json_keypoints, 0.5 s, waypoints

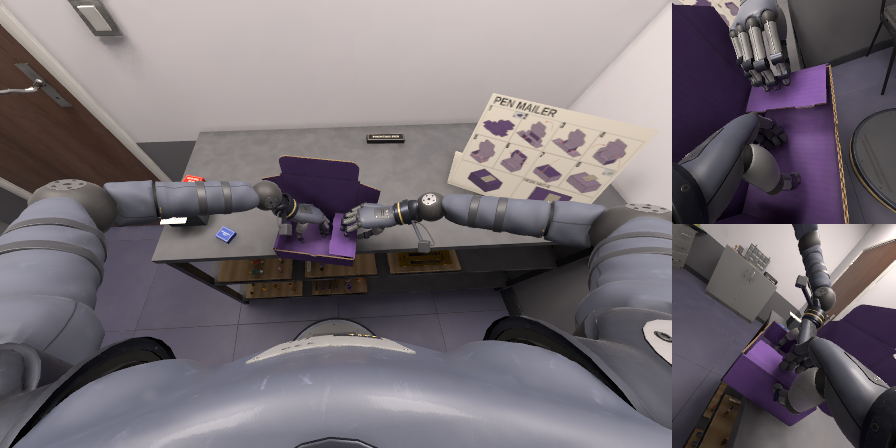R 409 -75 873, 4 41 -91, 7 91 41, 28, tips 16 31 122, 21 71 124, 4 77 125, -13 80 122, -27 82 110. L 436 52 822, -19 3 -98, -32 94 9, 52, tips 15 -13 125, 21 -81 125, 4 -80 125, -12 -81 122, -27 -82 110. Base. Head -3 60. Camera 114 -4 1460, 50 -3 -87, -5 -100 0
{"right": {"points": [405.2, -125.0, 981.8, 407.7, -97.0, 862.7, 411.1, -53.8, 882.5], "thumb": [16.0, 31.3, 121.5], "index": [20.6, 70.7, 124.1], "middle": [4.0, 77.2, 124.7], "ring": [-12.7, 79.9, 122.0], "little": [-27.2, 82.2, 109.5]}, "left": {"points": [458.5, 48.1, 939.9, 424.1, 85.9, 825.5, 447.0, 18.0, 818.8], "thumb": [15.2, -13.2, 124.6], "index": [21.0, -80.5, 125.0], "middle": [4.2, -79.8, 125.0], "ring": [-12.4, -80.8, 121.8], "little": [-27.1, -82.4, 109.6]}, "base": [0.0, 0.0, 0.000], "head": [-0.052, 1.053]}

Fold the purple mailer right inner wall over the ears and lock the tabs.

{"right": {"points": [410.8, -85.0, 969.4, 410.3, -91.3, 845.8, 415.4, -32.1, 857.6], "thumb": [15.0, 20.5, 124.5], "index": [21.3, 73.1, 124.9], "middle": [4.0, 77.4, 125.2], "ring": [-12.6, 73.5, 122.0], "little": [-27.2, 76.1, 109.5]}, "left": {"points": [458.4, 49.1, 929.4, 420.5, 91.8, 817.1, 444.8, 19.3, 807.7], "thumb": [15.5, -13.5, 124.6], "index": [20.9, -80.7, 125.1], "middle": [3.2, -89.8, 128.0], "ring": [-12.6, -79.9, 122.0], "little": [-27.1, -82.5, 109.6]}, "head": [-0.053, 1.052]}
